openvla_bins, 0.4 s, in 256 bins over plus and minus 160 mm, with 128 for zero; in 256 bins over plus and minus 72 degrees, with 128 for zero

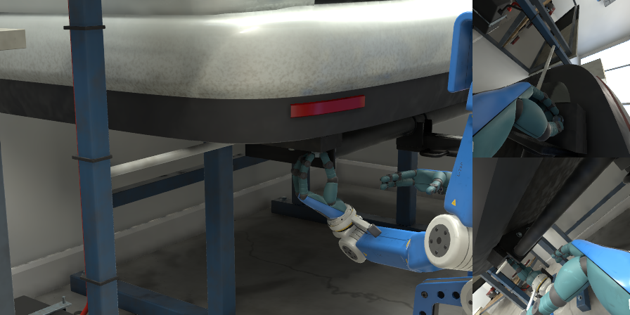R 376 63 1734, -72 16 -68, -70 -14 70, 96, tips 15 -12 123, 21 106 124, 4 106 125. L 165 1 1630, -2 -97 -22, 98 -6 17, 13, tips 17 -32 124, 23 -60 124, 5 -58 123. Base. Camera 547, -2 -98 -22

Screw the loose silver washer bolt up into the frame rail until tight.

128 128 128 128 128 128 255 128 128 128 128 128 128 128 128 128 129 128 128 130 214 148 35 127 130 128 129 130 129 129 128 130 128 128 128
